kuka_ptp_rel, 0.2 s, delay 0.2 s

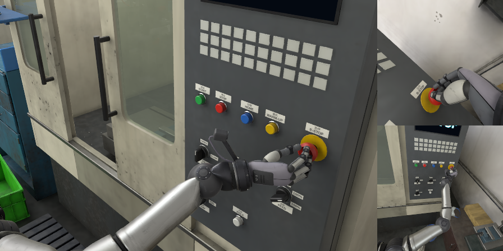R joints 140 76 61 70 19 34 -20, 563 -605 1382, 98 -8 19, -8 -100 2, 6, tips 13 30 105, 18 49 105, 3 48 104, -10 49 102. Torso joints 787. Camera -40 -894 1777, 62 63 -47, 71 -70 0

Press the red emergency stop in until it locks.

PTP_REL {A1 0.32, A2 0.41, A3 0.01, A4 0.40, A5 0.11, A6 0.08, A7 -0.41}
GRIP(13.1)
SET_thumb({thumb_x 0.0, thumb_y -4.9, thumb_z 0.0})
SET_index({index_x 0.0, index_y 5.1, index_z 0.7})
SET_middle({middle_x 0.1, middle_y 6.0, middle_z 0.0})
SET_ring({ring_x 0.2, ring_y 4.3, ring_z -0.5})
